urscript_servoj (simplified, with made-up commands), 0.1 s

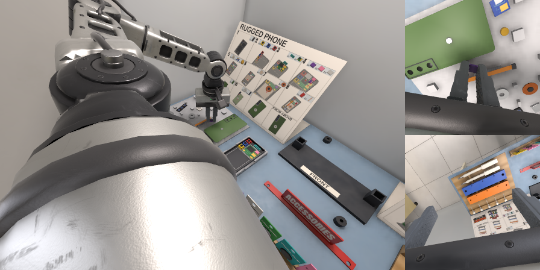R joints 1 131 42 98 -37 115 -143, 273 -296 521, 0 0 -100, 0 100 0, 110. L joints 78 97 -105 106 84 -64 79, 292 495 50, 0 0 -100, -93 36 0, 12. Torso joints 415. Base. Head 66 49. Camera 71 71 505, 26 60 -76, 92 -40 0
right: servoj([0.0111, 2.2827, 0.7418, 1.7095, -0.6538, 2.0089, -2.4996])
right: rq_move(0)
left: servoj([1.3682, 1.6865, -1.8318, 1.8414, 1.4582, -1.1190, 1.3795])
left: rq_move(227)
set_torso([0.415])
set_base([0.000, 0.000, 0.0000])
set_head([1.1584, 0.8569])

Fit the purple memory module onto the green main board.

left: servoj([1.3597, 1.6124, -1.7965, 1.9327, 1.4111, -1.1596, 1.3100])
left: rq_move(233)
set_head([1.1555, 0.8564])
